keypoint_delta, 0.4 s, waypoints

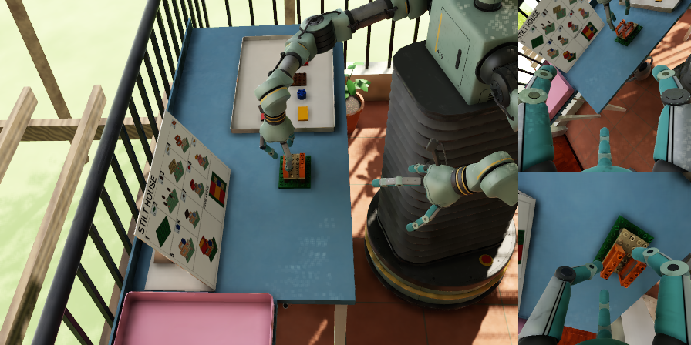R -52 1233 1128, 2 100 0, 100 -2 -8, 62, tips 0 -12 147, 46 26 147, -46 26 147. L 232 1053 821, -68 64 36, 49 2 87, 142, tips 0 82 147, 71 -41 147, -71 -41 147. Base. Camera 1332, -7 76 65, 100 9 0

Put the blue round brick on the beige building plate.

R512491551507499504493500495t500480486i485492491m514493491 B500500500
